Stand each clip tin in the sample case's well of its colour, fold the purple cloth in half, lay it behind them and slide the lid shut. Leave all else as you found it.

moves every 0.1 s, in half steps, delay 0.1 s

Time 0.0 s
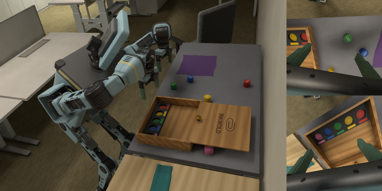C535 R487697537500600499558500582110e435654480 L510702610499600500557501582110e504676681

hold
B501502505
B504506517
B508512532
B511518547
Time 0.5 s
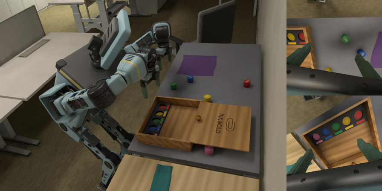C535 R491697543501600500554500584110e443654484 L511702617500600500553500585110e502676688

B514522558
B516525566
B516526568
B515526567
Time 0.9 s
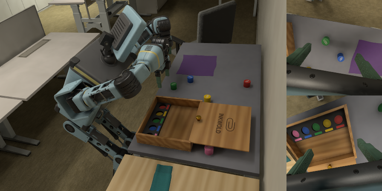C535 R509697569500600500536500593110e473654501 L515702645500600499536501593110e492676713

B514523562
B512519553
B509515540
B506509525
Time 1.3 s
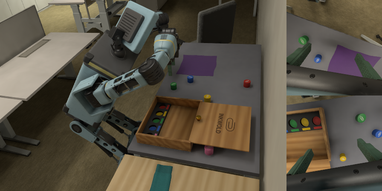C535 R519697592500600499522500598110e491654517 L513702668500600499521501598110e481676729

hold
hold
hold
hold
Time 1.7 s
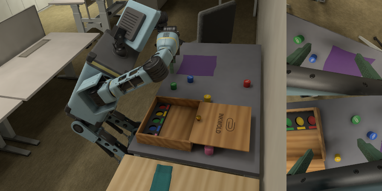C535 R521697595501600500519500598110e497654523 L512702671500600499519501598110e477676734

hold
R515510495500500500460 L516510486500498500460
R533520486500498500500 L532520470
R554534479500496500500 L552534454500496500500
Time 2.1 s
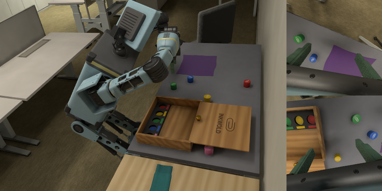C535 R524699594501600500518500598088e498656522 L516704669500600500518501598096e481675732

R568544476500496500500 L567542443500496500500
R575548473500496500500 L573546436500496500500
R577548471500494500500e513532506 L572546434499494498500
R579550470500494500500e510528509 L572546434499494498500
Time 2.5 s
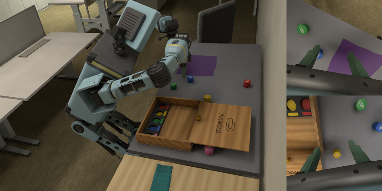C535 R538708589500600500515500599070e500662522 L529713657499600500514500599070e492672725

R579550470500496500500 L573546436499494498500
R579550472502496499500 L570550439499494498500
R577548473501494497500 L564554446499494498500
R568552476499494498500 L547560458
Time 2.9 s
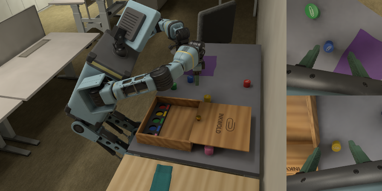C535 R557720582500600500511500599070e503672527 L546725643499600500509500600070e509672709

R555556481500496500500 L531562472
R540558486 L516558486
R526558491 L507550495
R514554497e503524509 L502530499
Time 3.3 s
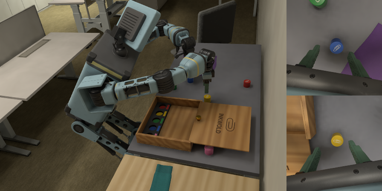C535 R567733579499600500509500600070e505680532 L550738639500600500509500600070e513678705

R506544500499500498500
R502524499
hold
hold
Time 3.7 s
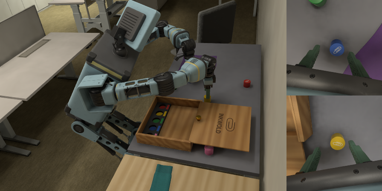C535 R567739579500600500509500600070e505682533 L550739639500600500509500600070e513678705

hold
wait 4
R503514508 L503518503
R506530517500500500487 L505538507500500500487
R505544515 L505548509
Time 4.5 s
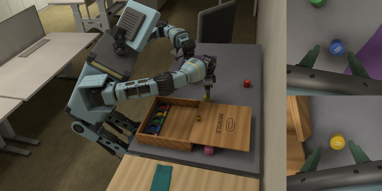C535 R568741580500600500509500600070e505684535 L551742639500600500509500600070e513680705

R502544506 L507542508
R499528498 L503526503
hold
hold
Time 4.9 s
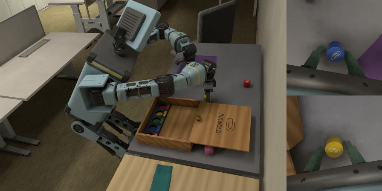C535 R568748581500600500509500600057e505688536 L552749640500600500509500600057e513683706

R501498502500500500471 L500500500500500500471
L500500500
R500500500
hold
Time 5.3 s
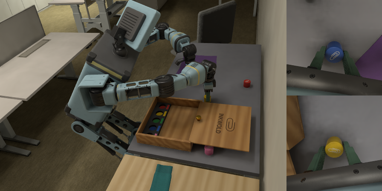C535 R568748581500600500509500600041e505688536 L552749640500600500509500600040e513683706

hold
hold
R500478500 L500478500
R497452499 L500454500e495474504
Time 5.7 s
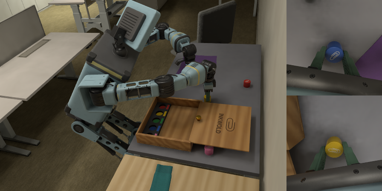C535 R568746581500600500509500600040e505687536 L552747640500600500509500600040e513682706

R490426497 L500430500
R479416495 L498418501
R455430486e494452441 L499426503
R433452479e487458415 L501444502
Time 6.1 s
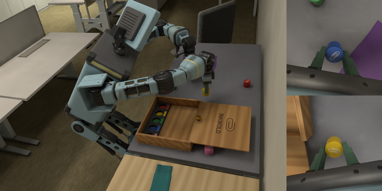C535 R563730580501600500509500600040e504677528 L551731641500600500509500600040e512676706

R414476473e484472406 L500470500
R405490470
R398500468
R396500469 L502500499
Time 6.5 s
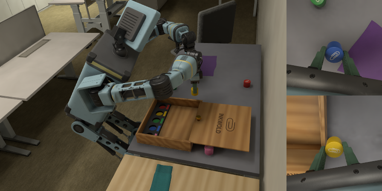C535 R543727573501600500509500600040e499673508 L551728641500600500509500600040e512674706

R396502469e468490427
R396502469e467486435
R396502469
R394500470
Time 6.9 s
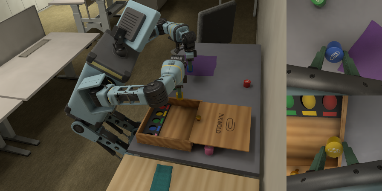C535 R520727566501600500509500600040e492671493 L552728641500600500509500600040e512674706

R396500469498500501500
R398502470
R415514475
R436528480e481504475
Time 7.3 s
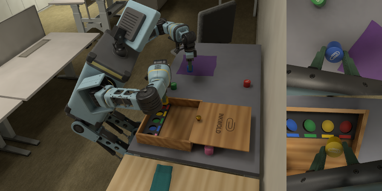C535 R499728559501600500509500600040e485671483 L552728641500600500509500600040e512674706

R462540488e492516484
R484544497e502524493
R496530499
R498512501
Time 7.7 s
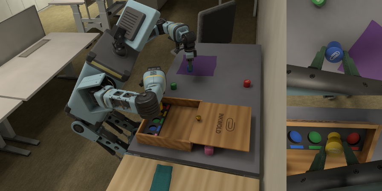C535 R494736558500600500509500600040e484673481 L552728641500600500509500600040e512674706

hold
hold
R500516500
R500530500
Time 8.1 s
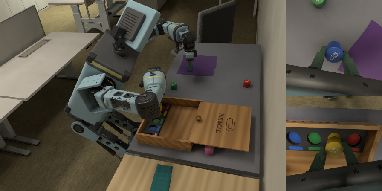C535 R494736558500600500509500600040e485674481 L552728641500600500509500600040e512674706

R500532500
R500530500
R500526500
R498522501
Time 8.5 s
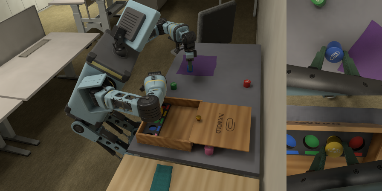C535 R493744558500600500508500600040e486679481 L552728641500600500509500600040e512674706

R500512500
hold
hold
hold
R500502500500500500510 L500490500
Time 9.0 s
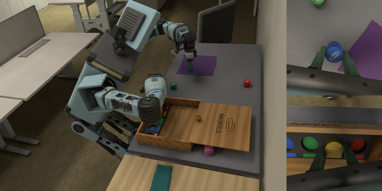C535 R493746558500600500508500600040e486680481 L552728641500600500509500600040e512674706

R500498500500500500509 L500482500
R500482500 L500478500
R500462500 L500480500
R500440500e491460499 L500486500e501496497
